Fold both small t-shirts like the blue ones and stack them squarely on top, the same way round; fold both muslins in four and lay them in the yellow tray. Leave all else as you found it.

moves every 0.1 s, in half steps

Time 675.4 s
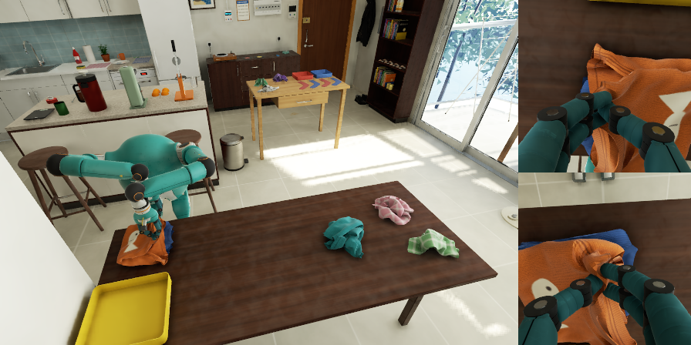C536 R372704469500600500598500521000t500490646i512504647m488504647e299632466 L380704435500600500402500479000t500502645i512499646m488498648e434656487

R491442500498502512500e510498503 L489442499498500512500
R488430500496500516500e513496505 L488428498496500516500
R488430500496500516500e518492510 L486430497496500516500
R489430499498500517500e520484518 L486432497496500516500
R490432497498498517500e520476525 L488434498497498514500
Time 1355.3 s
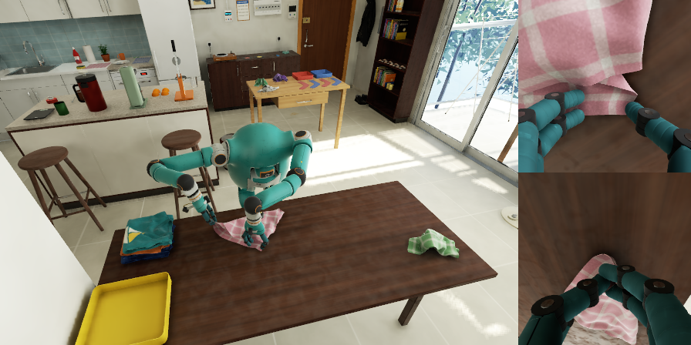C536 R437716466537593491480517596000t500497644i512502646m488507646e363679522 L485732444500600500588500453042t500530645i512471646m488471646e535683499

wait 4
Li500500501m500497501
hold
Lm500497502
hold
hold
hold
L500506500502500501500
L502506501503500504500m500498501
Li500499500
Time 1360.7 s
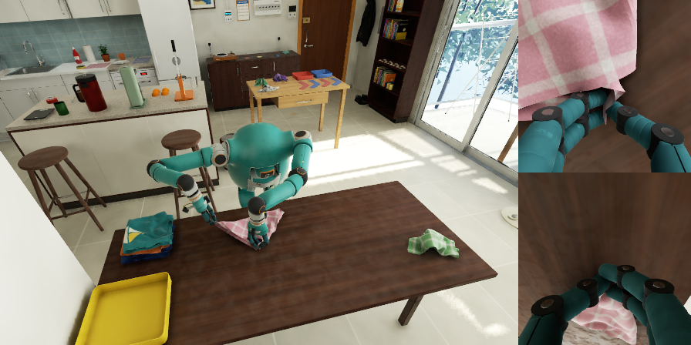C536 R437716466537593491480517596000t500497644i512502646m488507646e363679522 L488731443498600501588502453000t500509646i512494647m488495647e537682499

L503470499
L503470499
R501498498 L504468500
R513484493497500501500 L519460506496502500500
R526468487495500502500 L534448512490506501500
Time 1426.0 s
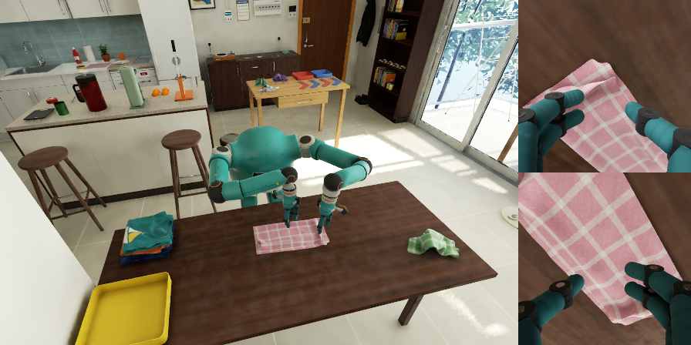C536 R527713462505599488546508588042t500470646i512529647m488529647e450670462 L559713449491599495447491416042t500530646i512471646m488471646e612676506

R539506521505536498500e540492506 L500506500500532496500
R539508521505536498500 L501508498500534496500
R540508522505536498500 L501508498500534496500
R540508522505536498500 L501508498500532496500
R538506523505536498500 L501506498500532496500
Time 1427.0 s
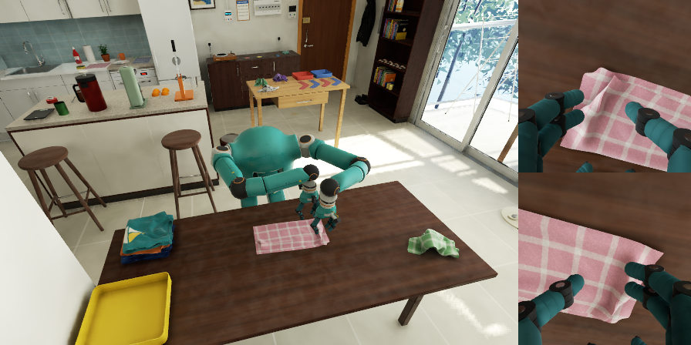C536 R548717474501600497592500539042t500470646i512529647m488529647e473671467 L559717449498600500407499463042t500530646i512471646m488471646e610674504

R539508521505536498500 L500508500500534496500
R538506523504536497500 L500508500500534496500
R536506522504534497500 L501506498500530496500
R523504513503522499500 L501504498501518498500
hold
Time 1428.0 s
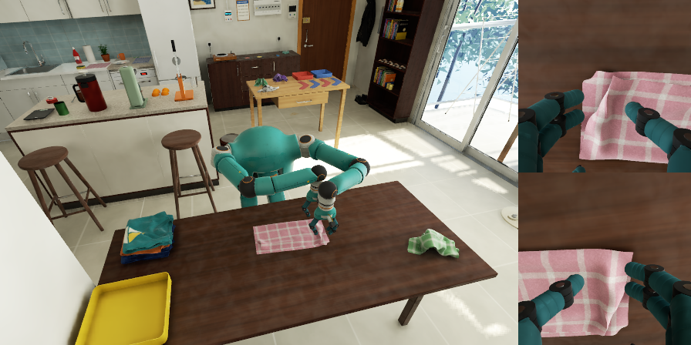C536 R556721479501600500599499513042t500470646i512529647m488529647e482673471 L559721449501600500401502486042t500530646i512471646m488471646e609675503

R503544499e496518498 L500544504
R503546499 L503544504
R501544498 L502544505
R500540500 L502540505
R500526500 L501524503
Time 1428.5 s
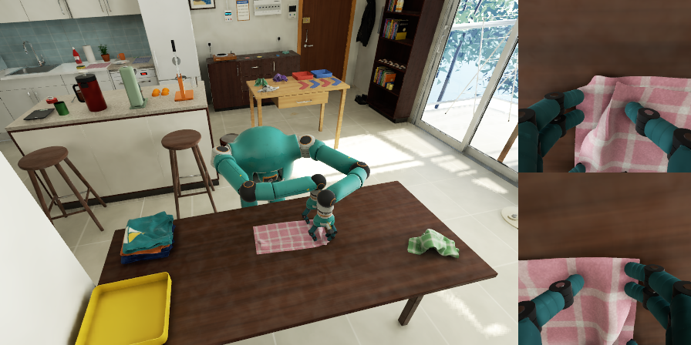C536 R557731479502600500599498513041t500469645i512528646m488528646e482679471 L560732450501600500401501486042t500530645i512471646m488471646e610681504

L500508500
R500510500
hold
Rt500504500i500497500m500497500 Lt500496500i500504500m500504500
Rt500505500i500496500m500496500 Li500505500
Rm500495500 Lt500495500m500505500
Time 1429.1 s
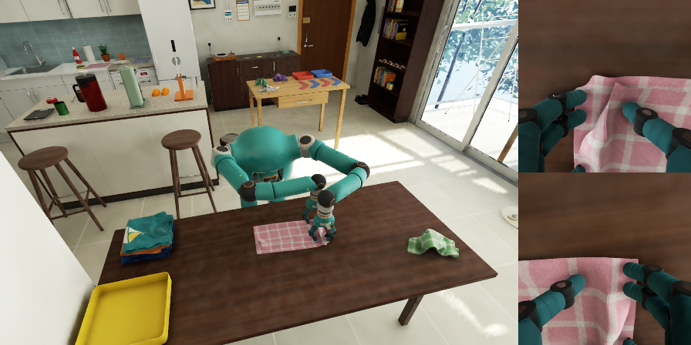C536 R557731479502600500599498514037t500472645i512526646m488526646e482679471 L559732450501600500401501486036t500527645i512474646m488474646e610681504

R500510500t500505500i500496500 Lt500496500i500505500m500504500
Rt500505500i500496500m500496500 Lt500496500i500505500m500504500
Rm500496500 Lt500496500m500504500
Rt500504500i500496500m500496500 Lt500496500i500505500m500504500
Rt500504500m500496500 Lt500496500i500505500m500504500
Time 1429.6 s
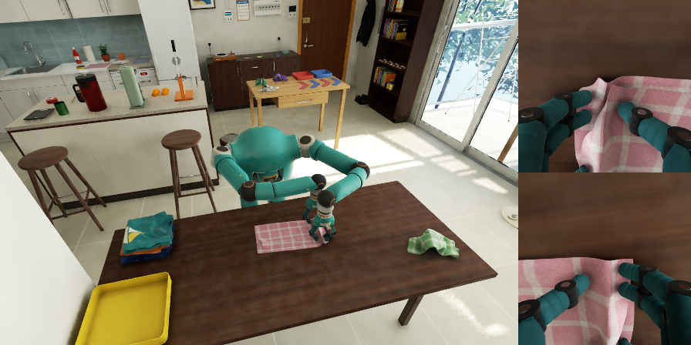C536 R557732479502600500599498514028t500476645i512522646m488521646e482679471 L559732450501600500401501486025t500522645i512480646m488480646e610682504

Rt500504501i500497501m500496501 Lt500496500m500504500
Rt500504501i500497501m500496501 Lt500496500i500505500m500504500
Rt500505500i500496500m500496500 Lt500496500i500505500m500504500
Rt500506500i500495500m500495500 Lt500496500m500504500
Rt500506500i500495500m500495500 Li500505500m500504500
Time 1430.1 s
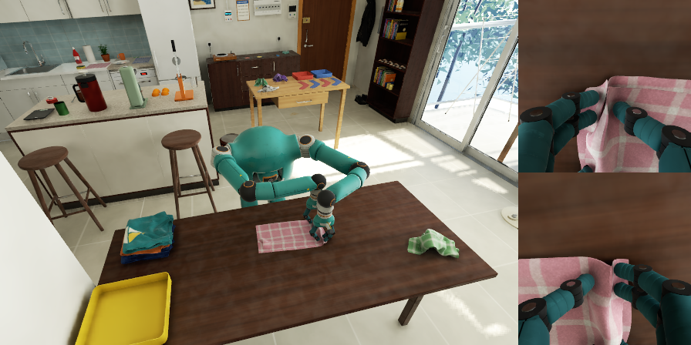C536 R557731479502600500599498514018t500482646i512517646m488516647e482679471 L559732450501600500401501486014t500517645i512487646m488485646e610682504

Rt500505500m500495500 L502504501t500496500i500505500m500504500
Rt500505500i500496500m500495500 Li500505500m500504500
Rt500505500i500495500m500495500 Lt500496500i500505500m500504500
Rt500501500m500495500 Li500505500m500505500
Rt500499500i500495500m500495500 Lt500496501i500505500m500505500
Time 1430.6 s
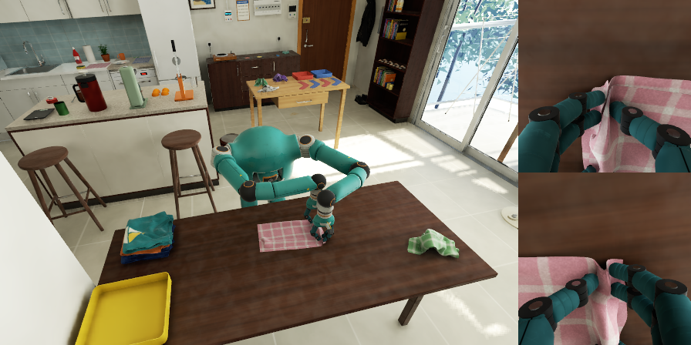C536 R557731479502600500599498514010t500485646i512512647m488512647e482679471 L560732450501600500401501486004t500513645i512493647m488490647e611681504

Ri500495500m500499500 Li500505500m500505500
Ri500495500 Lt500495500i500506500m500505500
Ri500495500 L503506499t500500499i500506499m500506499
Ri500495500 Lm500507499
Ri500497500 Lt500498499i500503498m500505499
Rt500505499i500497499m500496499 Lt500493498i500505498m500504498
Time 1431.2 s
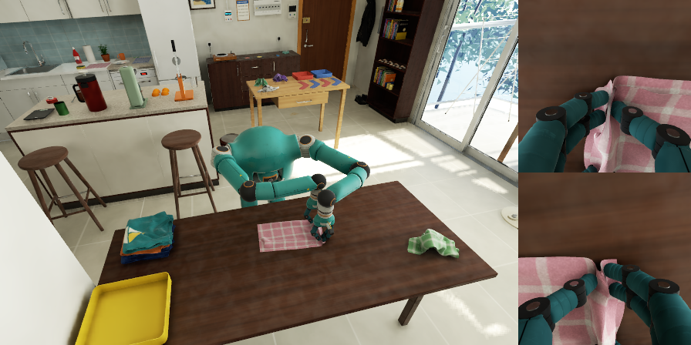C536 R557731479502600500599498514008t500484646i512507647m488511647e482679471 L560732450501600500401501486001t500514646i512496647m488495647e611681505

Rt500509497i500495498m500493498 Lt500488496i500508496m500506496
Rt500512495i500492496m500491496 Lt500486494i500510495m500509495
Rm500492497 Lt500487495
hold
R500508500t500508497
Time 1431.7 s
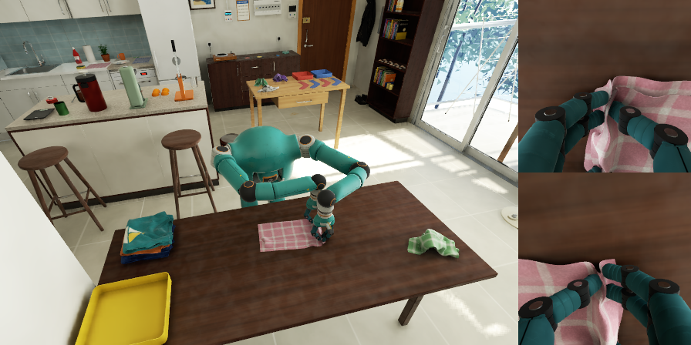C536 R557732479502600500599498513000t500489644i512506645m488506645e482679471 L560732450501600500401501486000t500511645i512496647m488494647e611681505

R503508499 L503506499
hold
hold
R502508501 L504506500
hold
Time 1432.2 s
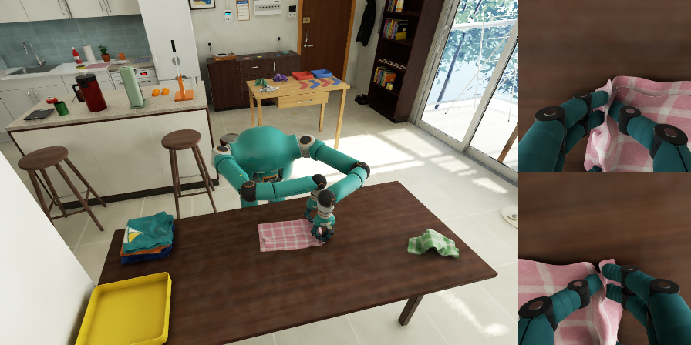C536 R557732479502600500599498513000t500489644i512505645m488505645e483679471 L560732451501600500401501486000t500511646i512496647m488494647e611681505

R503508499
R504508500
L504506500
hold
L504506500
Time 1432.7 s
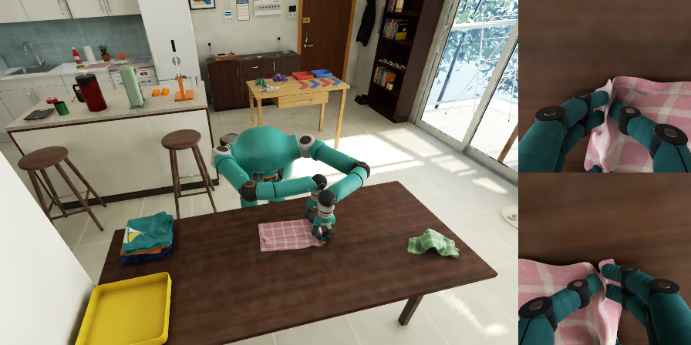C536 R558732479502600500599498513000t500489644i512505645m488505645e483679472 L560732451501600500401501486000t500511646i512496647m488494647e611681505

R504508502
L504506500
hold
hold
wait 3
R496480500500500504500 L497478496501502503500
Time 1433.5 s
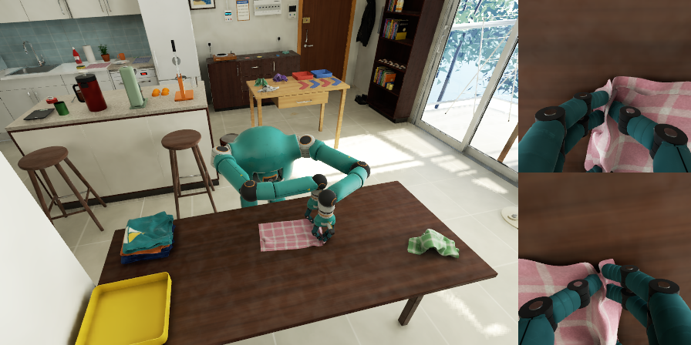C536 R558732479502600500599498513000t500489644i512505645m488506645e483679472 L561732451501600500401501486000t500511646i512496647m488494647e611681505

R489452499501502507500 L493450496499502506500
R488434498500502509500 L489432496497502510500
R483432498497500510500 L486430497499502511500
R472424496497492510500e492434502 L483426493499492511500
R460418489498482512500e482410504 L480420491498482512500e495482497
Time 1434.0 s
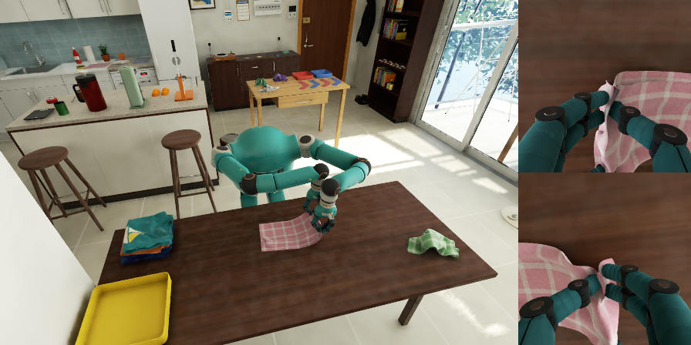C536 R553716478494600498599507515000t500489644i512505645m488506645e483668473 L558716450493600499401493485000t500511646i512496647m488494647e611675505

R452414487499478515500e477406508 L474416493495478513500e493462496
R451414489499478515500e479412513 L474416493498476512500
R454412488497478514500e475408520 L475412491497476514500
R454418488497476514500e478426520 L476420494497476514500
R456430485495474513500e477450513 L481432497493472512500
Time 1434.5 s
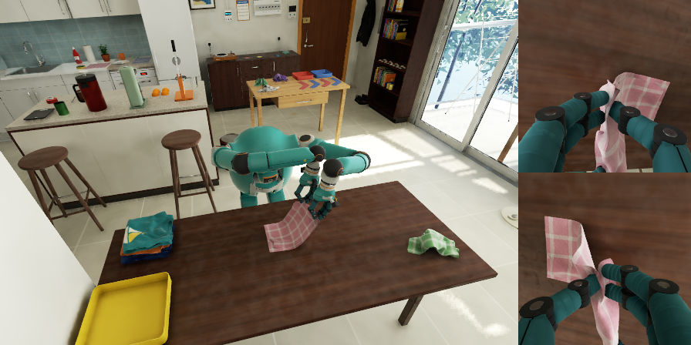C536 R540693474482598492592520535000t500489644i512505645m488506645e477644476 L551693448481598493409480465000t500511646i512496647m488494647e608665503

R459448484493470512500e478458511 L485448499491470511500
R462454481491468511500e476454514 L487456499491468511500
R462454481491468511500e475460512 L488456500491468511500
R461454483491468513500 L487454502490468510500
R462454481491468513500 L487456502490468510500
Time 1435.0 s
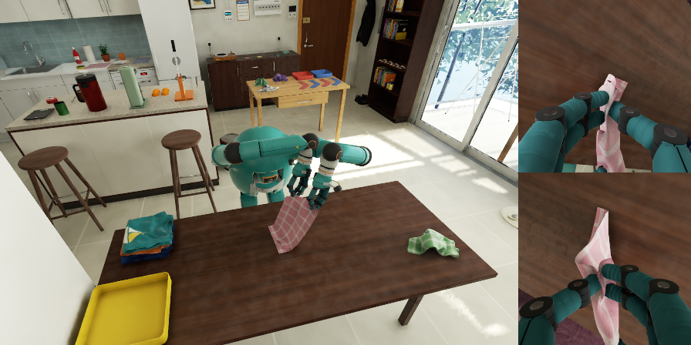C536 R529679469476595478575532558000t500489644i512505645m488506645e470633479 L547679447475594478425467443000t500511646i512496647m488494647e609660506

R462454481491468511500 L487456502491468511500
R462454481491468511500 L487454499491466511500
R460454482491468511500 L487456499492468510500
R460456482491468511500 L487456502491468509500
R468462480491468509500 L489464503489466508500
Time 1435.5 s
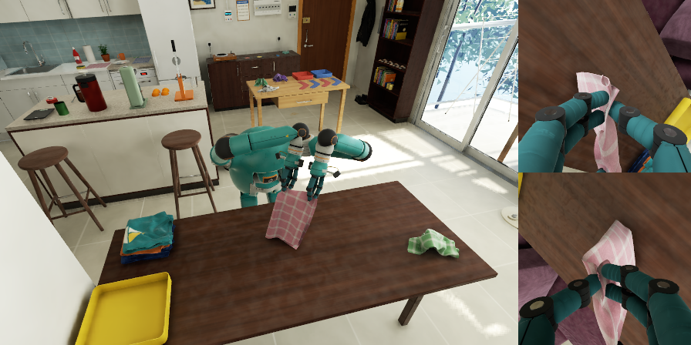C536 R519667464476590463551544574000t500489644i512505645m488506645e460628479 L543667448475590463449456427000t500511646i512496647m488494647e608654507

R477470476490466506500 L491470504489464503500
R480474473489466503500e459488500 L493474505490464501500
R480474473490466501500e454490500 L490476506490466501500
R480474475490466501500e453494499 L489476508490466501500
R480474473490466501500 L489474508490466501500
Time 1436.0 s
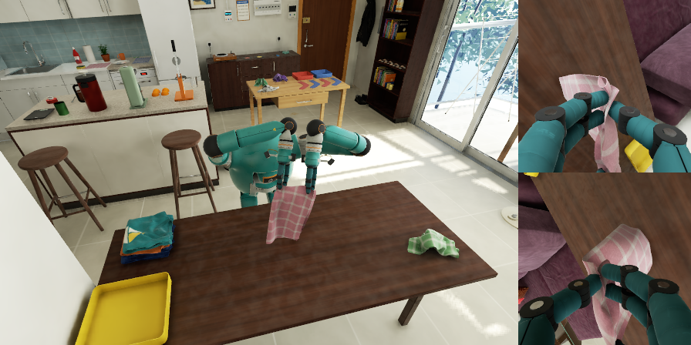C536 R514659457487585448524553581000t500489644i512505645m488506645e449626479 L540659449487585448476447419000t500511646i512496647m488494647e606648508

R480474473490466501500 L489474508490464501500
R480474473489466503500 L489474508490464501500
R480474473489466503500 L487474507490466501500e471458502
R480474473492466502500 L487474507490466501500e475454509
R479476472492466502500e449518493 L489472508490464501500e469458506
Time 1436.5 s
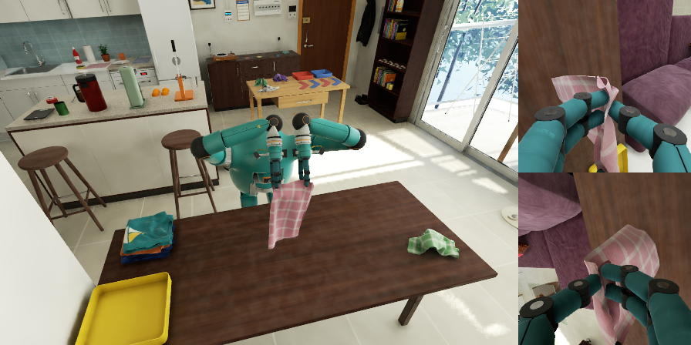C536 R510652450504579439496561579000t500489644i512505645m488506645e436627478 L537652451504579439503439421000t500511646i512496647m488494647e599638508

R480478473490468501500e454520493 L492476507490466501500e468468501
R486486481493480501500 L496486503495480502500
L502494501
L506500501501498498500
hold
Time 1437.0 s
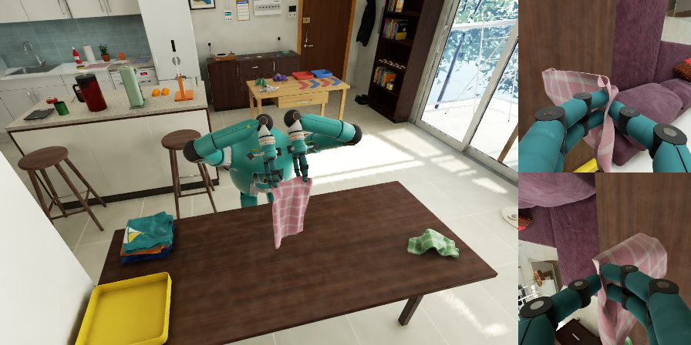C536 R508648446514576437483565574000t500489644i512505645m488506645e430629478 L535648452513576437516435425000t500511646i512496647m488494647e594634508

hold
L504500500500500500500
hold
hold
hold
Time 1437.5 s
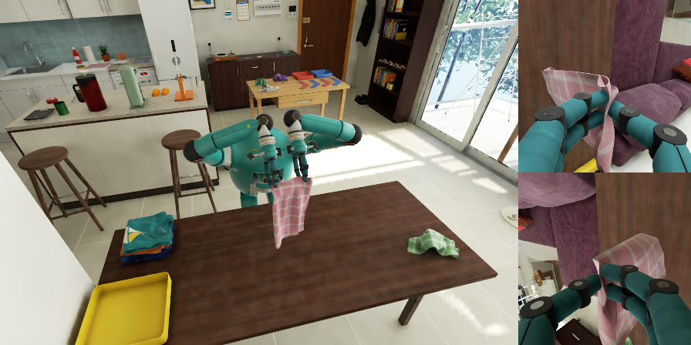C536 R507648446514576436484565574000t500489644i512505645m488506645e430629478 L535648452513576436516435426000t500511646i512496647m488494647e594634508

L504502500
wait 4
R496502500504502500500 L505502503503500499500
R494510511512502502500 L502510513512500502500e502492505
R492518523522502505500 L498516524523500504500e501486510
R493520530527502506500 L499520531529500505500e499490506
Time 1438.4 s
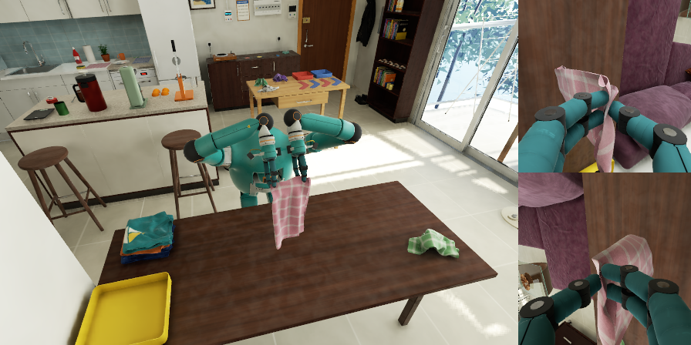C536 R507651450512583445482556581000t500489644i512505645m488506645e430629477 L534651455512582445517443419000t500511646i512496647m488494647e594632509

R492522532529502505500 L498522533529500505500
R493522530529502505500 L496522532528500506500
R492522527528502506500 L495520529528502506500e500500500
R495514518519502503500 L498512520519500503500e500496504
L502504508
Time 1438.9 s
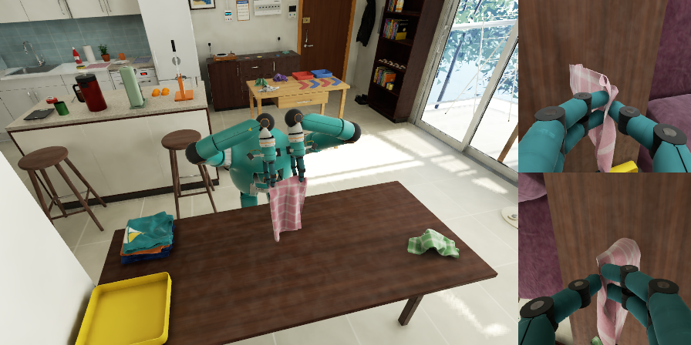C536 R505655457508592463480538590000t500490644i512505645m488506645e432631476 L533655462508592462520462410000t500511646i512496647m488494647e593632508

hold
hold
hold
hold
hold
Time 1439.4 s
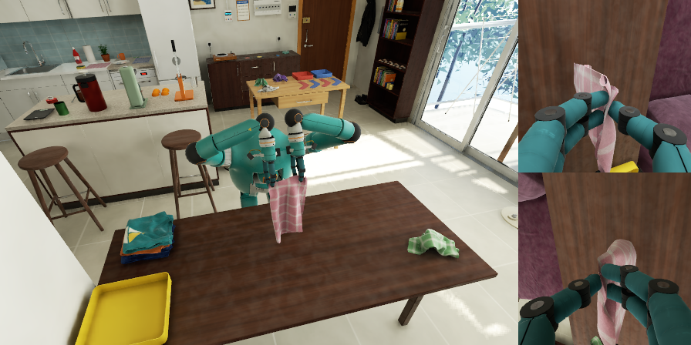C536 R505655457508593463480538590000t500489644i512505645m488506645e432631476 L533655463508592463520462410000t500511646i512496647m488494647e593631509

hold
hold
hold
hold
hold
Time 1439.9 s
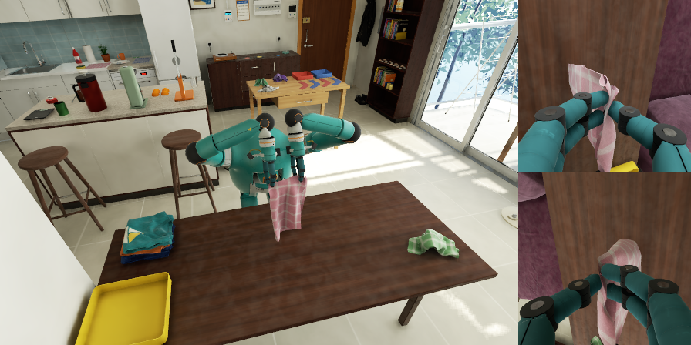C536 R505655457508593463480538590000t500489644i512505645m488506645e432631476 L533655463508592463520462410000t500511646i512496647m488494647e593631509

hold
hold
hold
hold
hold
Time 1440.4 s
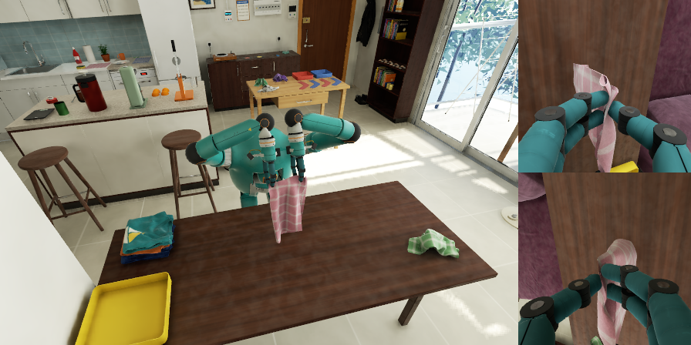C536 R505655457508593463480538590000t500489644i512505645m488506645e432631476 L533655463508592463520462410000t500511646i512496647m488494647e593631509

hold
hold
hold
hold
hold
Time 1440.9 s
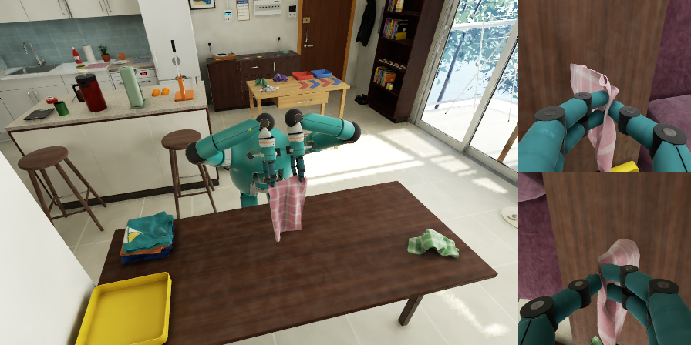C536 R505655457508593463480538590000t500489644i512505645m488506645e432631476 L533655463508592463520462410000t500511646i512496647m488494647e593631509

hold
hold
R505506466 L509506466
R511512435 L517510436
R511520426 L519518428
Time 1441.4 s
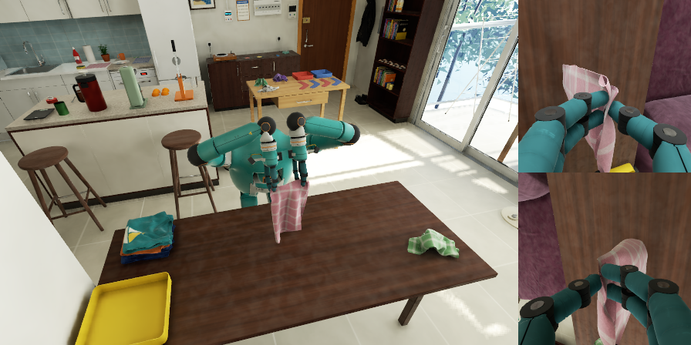C536 R507657448508593463480538591000t500489644i512505645m488506645e434632475 L535656454508593463520462410000t500511646i512496647m488494647e592633507

R511522435 L517522436
R509522441499502502500e516512491 L516522442500502500500
R508520445e516510493 L516520447
R504514463 L510514465
hold
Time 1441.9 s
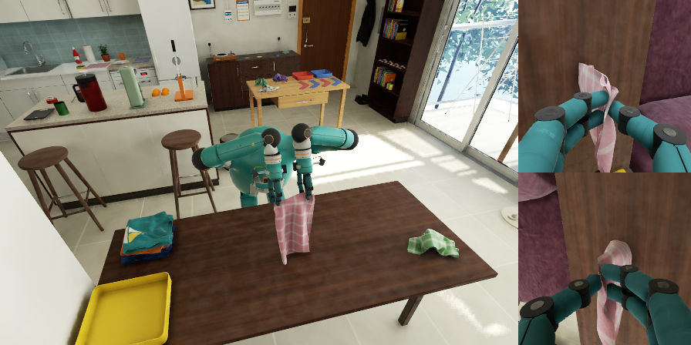C536 R510661436508593463480537591000t500490644i512505645m488506645e438636472 L537661442508593463519462409000t500511646i512496647m488494647e589637503

R496502498
hold
L504502500
hold
hold
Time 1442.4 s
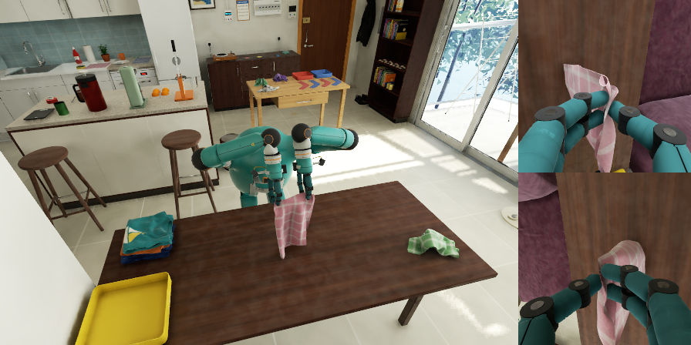C536 R510661436508593463480538590000t500490644i512505645m488506645e438636472 L537661442508592463519462410000t500511646i512496647m488494647e589637503

hold
hold
hold
hold
hold
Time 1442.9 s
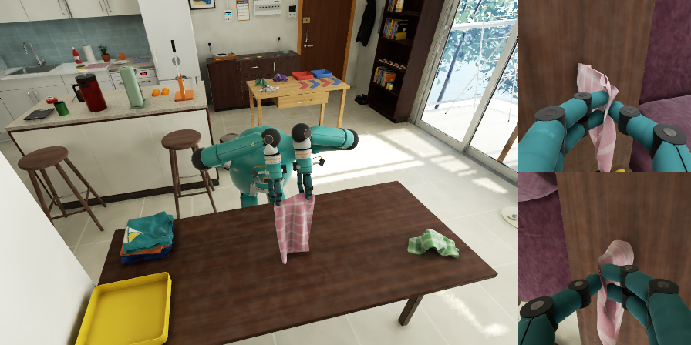C536 R510661436508593463480538590000t500490644i512505645m488506645e438636472 L537661442508592463519462410000t500511646i512496647m488494647e589637503

hold
hold
hold
hold
hold
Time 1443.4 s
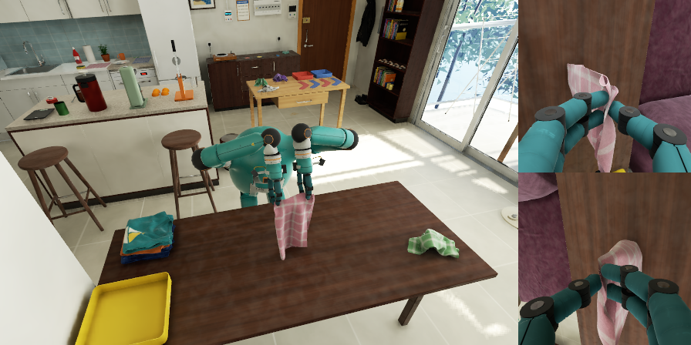C536 R510661436508593463480538590000t500490644i512505645m488506645e438636472 L537661442508592463519462410000t500511646i512496647m488494647e589637503

hold
hold
hold
hold
hold
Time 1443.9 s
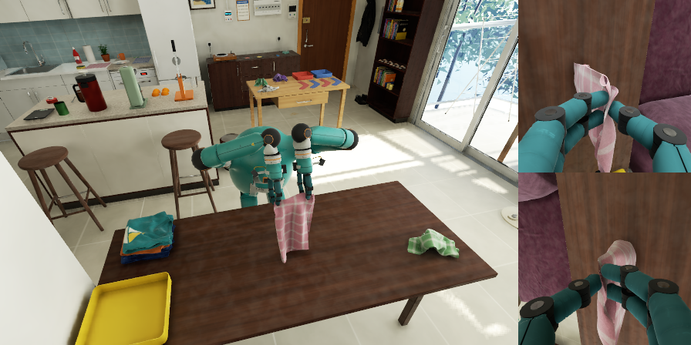C536 R510661436508593463480538590000t500490644i512505645m488506645e438636472 L537661442508592463519462410000t500511646i512496647m488494647e589637503

hold
hold
hold
hold
hold
